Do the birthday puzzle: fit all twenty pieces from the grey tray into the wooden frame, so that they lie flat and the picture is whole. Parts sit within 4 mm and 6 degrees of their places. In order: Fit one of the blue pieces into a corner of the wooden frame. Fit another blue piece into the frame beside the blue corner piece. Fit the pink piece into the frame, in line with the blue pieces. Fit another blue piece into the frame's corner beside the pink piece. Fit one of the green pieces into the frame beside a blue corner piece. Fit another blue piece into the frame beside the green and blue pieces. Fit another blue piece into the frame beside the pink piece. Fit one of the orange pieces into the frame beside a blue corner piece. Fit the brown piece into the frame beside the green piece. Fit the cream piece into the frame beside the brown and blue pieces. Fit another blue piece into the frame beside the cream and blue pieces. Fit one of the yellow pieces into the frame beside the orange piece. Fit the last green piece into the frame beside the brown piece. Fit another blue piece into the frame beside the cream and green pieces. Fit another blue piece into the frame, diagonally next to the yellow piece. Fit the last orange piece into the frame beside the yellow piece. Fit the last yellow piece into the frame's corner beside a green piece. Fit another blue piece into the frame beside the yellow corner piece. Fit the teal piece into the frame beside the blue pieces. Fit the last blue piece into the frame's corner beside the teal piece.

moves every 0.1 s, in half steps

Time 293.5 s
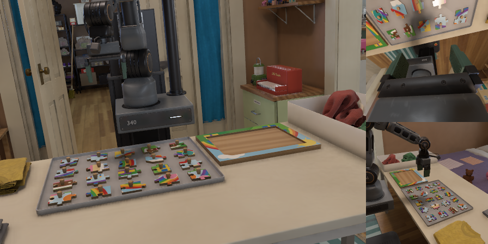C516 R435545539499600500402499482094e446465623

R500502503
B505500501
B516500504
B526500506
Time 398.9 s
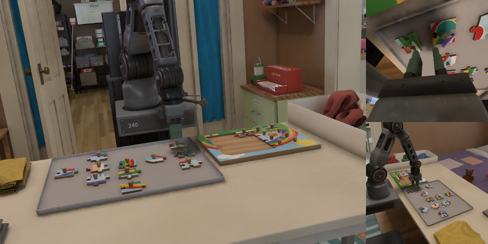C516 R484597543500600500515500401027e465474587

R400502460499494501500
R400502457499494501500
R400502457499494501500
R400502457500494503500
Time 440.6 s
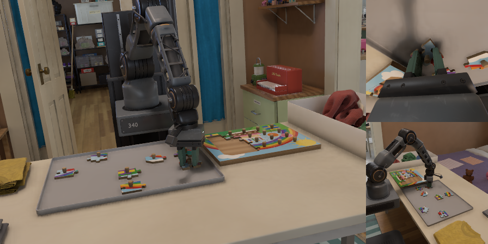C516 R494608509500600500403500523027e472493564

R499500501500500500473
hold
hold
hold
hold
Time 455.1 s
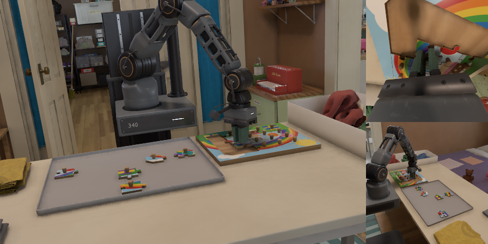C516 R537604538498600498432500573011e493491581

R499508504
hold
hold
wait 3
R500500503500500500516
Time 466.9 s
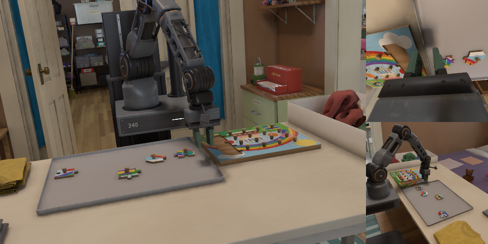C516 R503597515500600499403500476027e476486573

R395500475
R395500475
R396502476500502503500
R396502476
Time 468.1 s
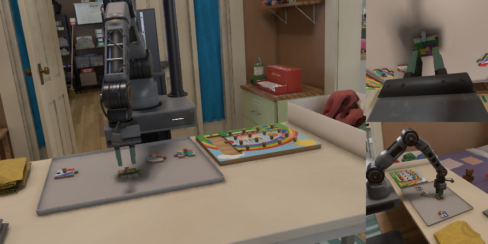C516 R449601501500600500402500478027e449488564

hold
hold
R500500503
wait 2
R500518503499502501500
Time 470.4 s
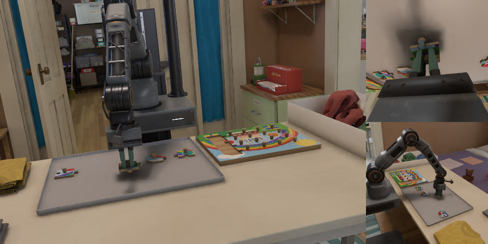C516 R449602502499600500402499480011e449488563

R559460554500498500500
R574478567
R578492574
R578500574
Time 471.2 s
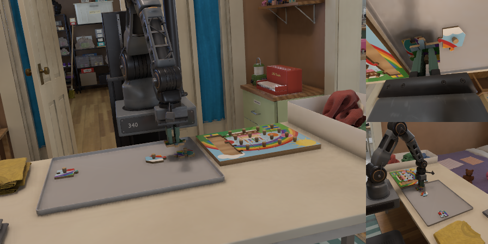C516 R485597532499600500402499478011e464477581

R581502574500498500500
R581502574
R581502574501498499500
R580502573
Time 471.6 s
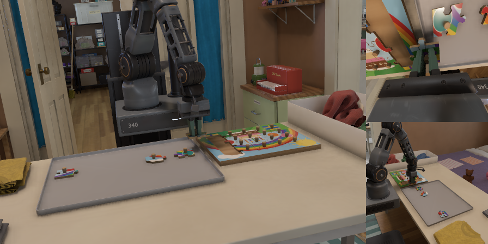C516 R503597548499600499403499477011e472475588

R575504569
R565508559
R554510548
R536514534
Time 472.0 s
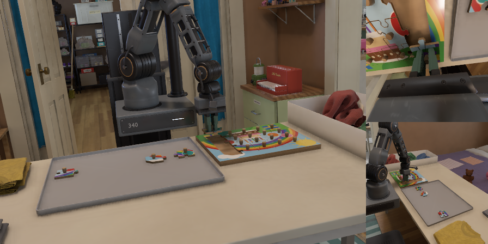C516 R516598559499600500403499476011e480476593

R523518522
R512512511
hold
hold
R500502503
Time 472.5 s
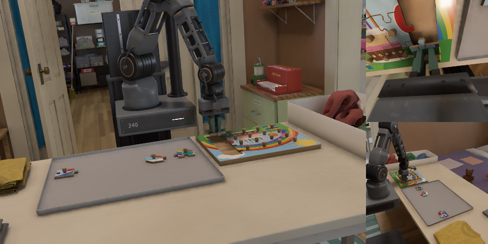C516 R518600561500600500403500477011e482477593

R500502503
hold
hold
R500514503
R500524503
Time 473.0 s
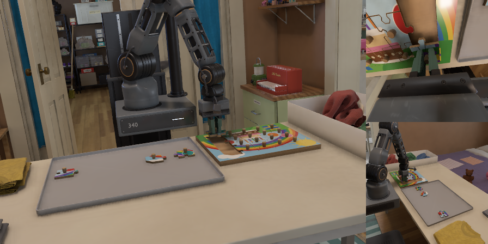C516 R518602561499600500403499477011e483478592

R500522503
R500516503
R500512503
R500512503
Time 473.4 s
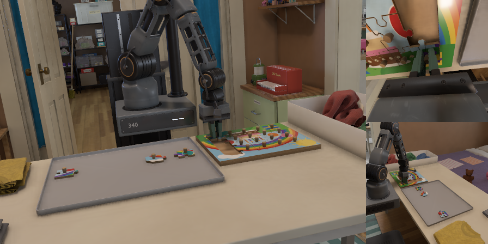C516 R518605561500600500403500476011e486480591

R497510503
R497508503
hold
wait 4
R500500503500500500516
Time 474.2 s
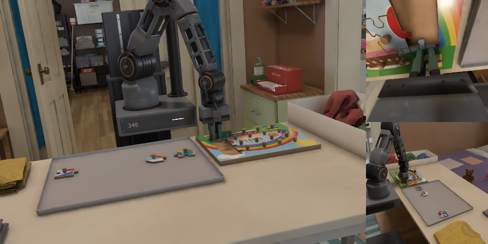C516 R518606561500600500403500476011e486481590

hold
hold
R500502503
hold
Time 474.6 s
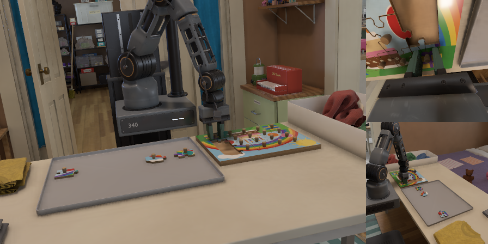C516 R518606561500600500403500476027e486481590

hold
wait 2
R494474500
R483450495
R450454483499498499500
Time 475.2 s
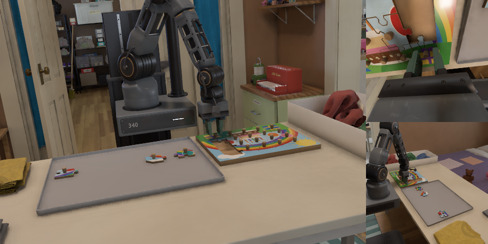C516 R517602561500600500403500476027e482477592

R420474468500496500500
R407490461499496501500
R403498460499496501500
R400500460499494501500
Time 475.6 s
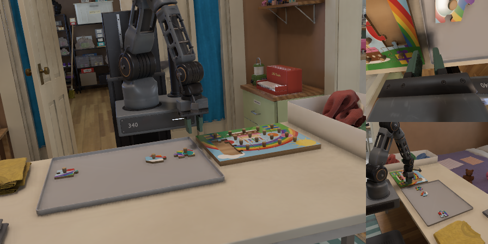C516 R497597552500600500404500473027e470473591

R400502460499494501500
R400502460499494501500
R400502460500494500500
R400502460500494500500
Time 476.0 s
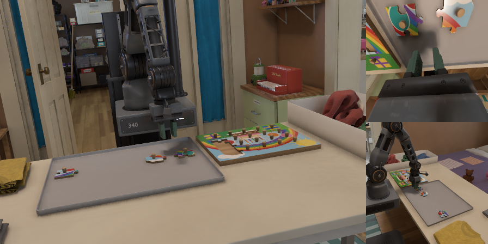C516 R475597543500600500405500469027e460473587

R400502460500494503500
R400502460500494503500
R401502459499494501500
R400502457499494501500
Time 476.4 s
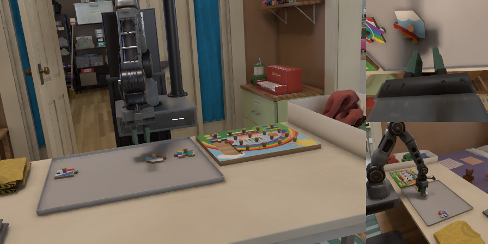C516 R454597534500600500406500465027e451474583

R400502457499494501500
R400502457499494501500
R398502459
R398504459499496501500
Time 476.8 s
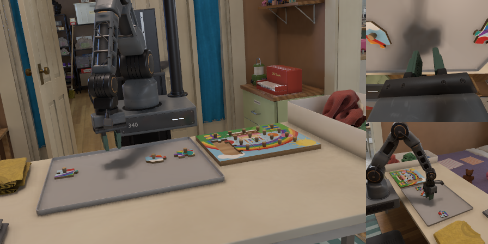C516 R434597526500600500408500461027e441477578

R398504459499494501500
R401504459501494501500
R406504460501496501500
R417508465499496501500
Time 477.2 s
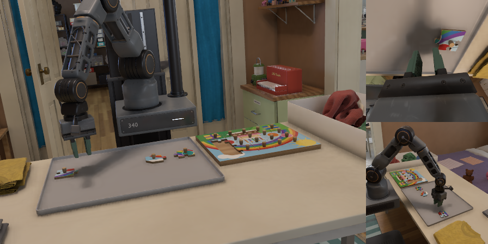C516 R410597516500600501409500458027e431483572

R431512474
R453518483
R473522491
R489514497
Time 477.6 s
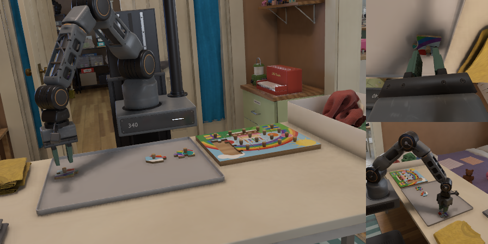C516 R400600512500600500410500457027e425489568

R497506500
hold
hold
hold
R500518503
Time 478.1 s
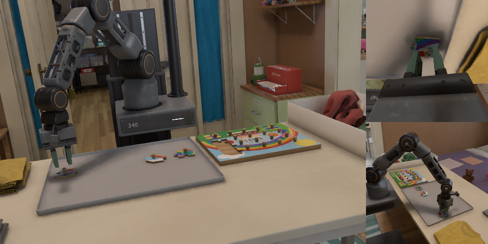C516 R399601511499600500410499457027e425489568

R500536503
R500536503
R500524503
hold
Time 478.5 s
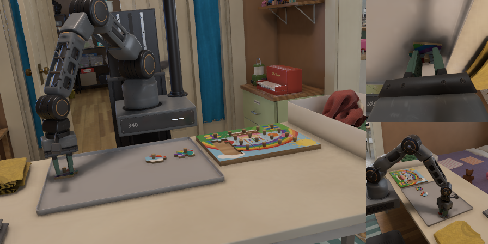C516 R399607511499600500410499457027e423493565

R500504503
R500500503500500500473
hold
hold
hold
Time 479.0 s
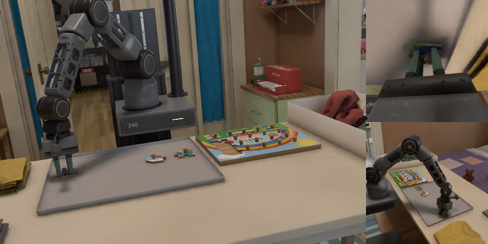C516 R399608511499600500410499457022e423493565

hold
hold
hold
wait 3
R504476504
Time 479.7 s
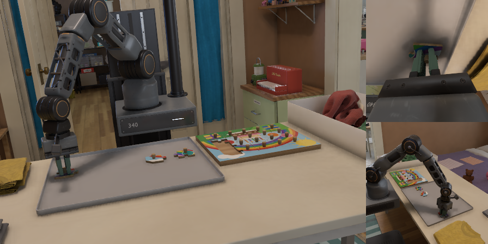C516 R399608511499600500410499457011e423493565

R513452507500504500500
R541448517500514500500
R574460526500522500500
R593478533501528499500
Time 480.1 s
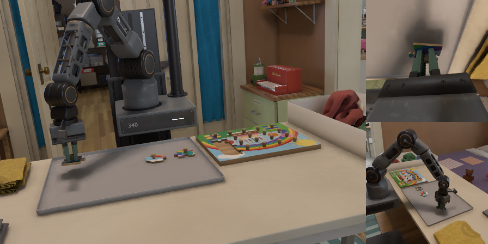C516 R408598514499600500406499465011e430484571

R600494534500534497500
R600502534500536497500
R604502535500538500500
R604500535500540500500
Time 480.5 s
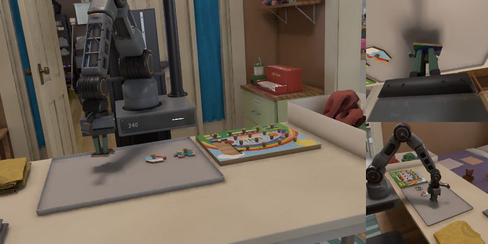C516 R428597520499600500401499488011e441479575

R603500534500542497500
R601502535500542497500
R601502535501542499500
R603502534500544500500
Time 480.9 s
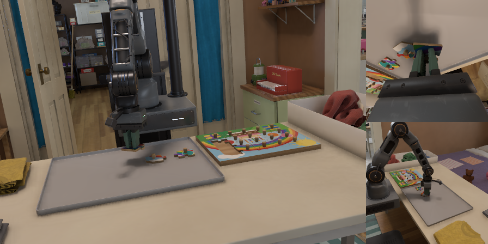C516 R453596528499600500403499523011e451476579

R603502534499544499500
R603502534500544497500
R601502535501544499500
R603502534500542500500
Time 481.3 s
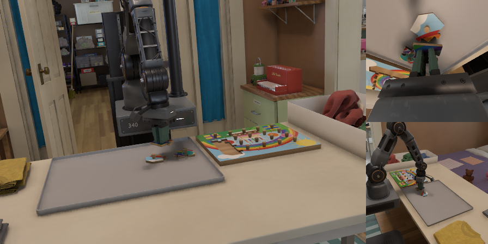C516 R476597535499600500416499554011e461475583

R604502535499540499500
R604502535500538497500
R603502534501536499500
R601502533500532500500
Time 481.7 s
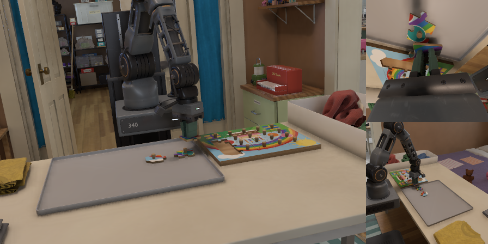C516 R498597541499600500435500576011e471476586

R597504531500528500500
R584508527501524499500
R567512522500518497500
R547514517499510499500
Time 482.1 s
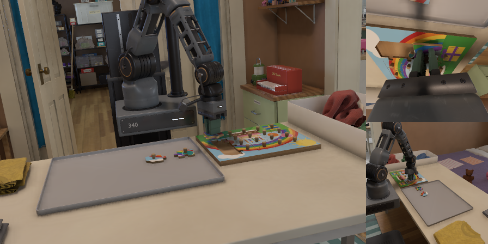C516 R515597546499600500449500586011e481479587

R529516511
R514512505
hold
hold
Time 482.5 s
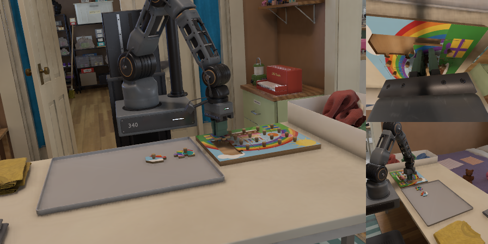C516 R521600548500600499451500587011e484481587

hold
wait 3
R499514504
R499524504
R497524503
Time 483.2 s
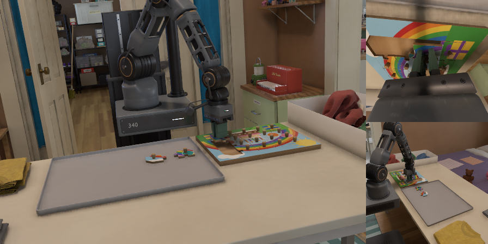C516 R521602548500600499451500587011e485482586

R499516501500502500500
R500512503
R500512503
R499510504
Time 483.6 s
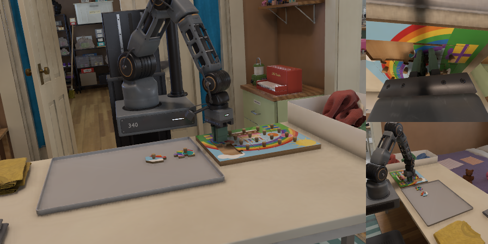C516 R521605548500600500452500588011e486484584

R497506503
R499504501
hold
R500502503
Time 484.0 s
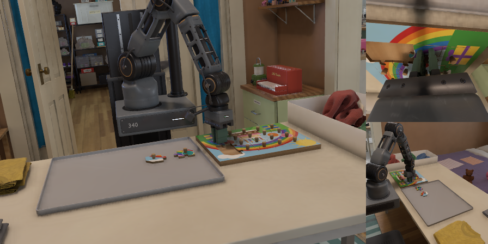C516 R521606548500600500452500588011e487484584

hold
hold
R500500503500500500516
hold
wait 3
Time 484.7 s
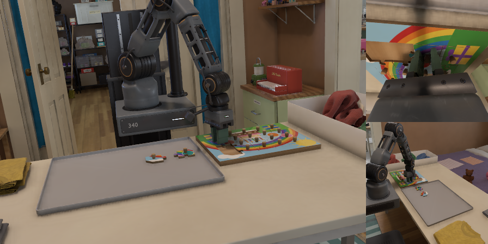C516 R521606548500600500452500588024e487484584

hold
hold
hold
R494474500500504500500
R483450495500514500500
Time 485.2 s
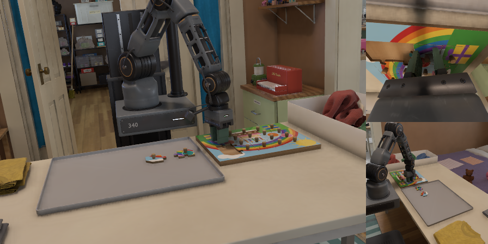C516 R521606548500600500452500588027e485483585

R453454480500538500500
R424474464500564500500
R411490457500580500500
R413500458499582501500
